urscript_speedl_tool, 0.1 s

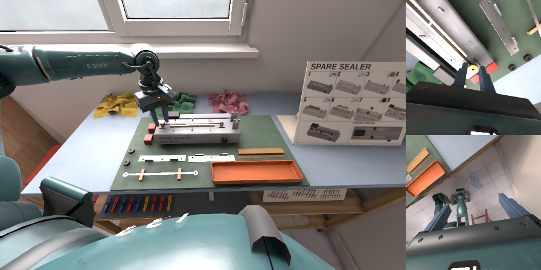R 419 133 106, -1 100 0, 95 1 -31, 110. L -153 340 416, 0 100 0, -80 1 -60, 27. Base. Head 18 45. Camera 438, 0 71 71, 100 0 0

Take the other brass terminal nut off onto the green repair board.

speedl(in_tool([0.000, 0.000, 0.000, 0.00, 0.00, 0.00]), a=5) # right
rq_move(0) # right
speedl(in_tool([-0.003, 0.004, 0.000, 0.01, 0.01, 2.08]), a=5) # left
rq_move(193) # left
set_base([0.000, 0.000, 0.00])
set_head([0.00, 0.00])
